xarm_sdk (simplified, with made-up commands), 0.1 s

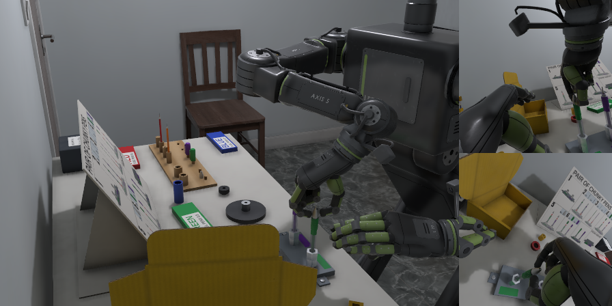R 395 94 120, 0 0 -100, 86 -50 0, 7, tips 17 31 106, 18 60 108, 6 45 62, -10 43 56, -22 42 51. L 397 201 122, 42 -67 -61, -74 14 -66, 96, tips 15 12 123, 21 -106 124, 4 -106 125, -13 -107 122, -28 -104 102. Base. Camera 967 656 600, -51 -76 -40, -83 56 -1
right.set_servo_cartesian([395.0, 93.7, 120.4, 179.9, 0.1, 59.7])
right.set_gripper_position(61)
right.move_thumb(17.2, 30.8, 106.3)
right.move_index(18.3, 60.2, 108.2)
right.move_middle(6.3, 45.3, 62.5)
right.move_ring(-10.3, 43.0, 56.0)
right.move_little(-22.0, 41.9, 51.1)
left.set_servo_cartesian([396.7, 201.4, 121.5, -133.0, -26.3, -125.7])
left.set_gripper_position(850)
left.move_thumb(15.0, 12.0, 123.1)
left.move_index(21.1, -105.7, 124.2)
left.move_middle(4.0, -106.2, 125.3)
left.move_ring(-12.6, -106.9, 121.5)
left.move_little(-28.1, -104.4, 102.2)
base.move(0.0, 0.0, 0.0)

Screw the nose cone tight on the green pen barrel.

right.set_servo_cartesian([396.1, 92.5, 120.4, 179.9, 0.1, 84.7])
right.set_gripper_position(89)
right.move_thumb(17.2, 29.8, 106.3)
right.move_index(17.3, 64.2, 108.2)
right.move_middle(6.3, 44.3, 66.5)
right.move_ring(-10.3, 42.0, 58.0)
right.move_little(-21.4, 41.1, 51.4)
left.set_servo_cartesian([396.7, 201.1, 121.7, -133.0, -26.2, -125.7])
